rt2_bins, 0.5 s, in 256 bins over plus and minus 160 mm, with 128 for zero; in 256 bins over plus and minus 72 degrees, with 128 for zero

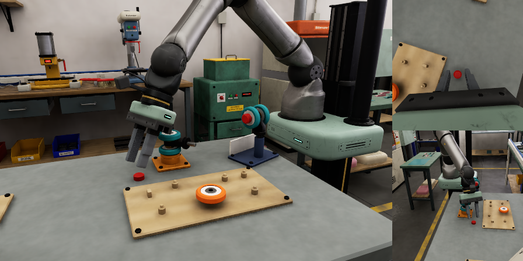R 669 237 48, 41 17 -90, 39 -92 0, 35. Camera 738 820 285, -32 -90 -29, -94 34 -2

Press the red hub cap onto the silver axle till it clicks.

0 129 129 112 122 141 128 174
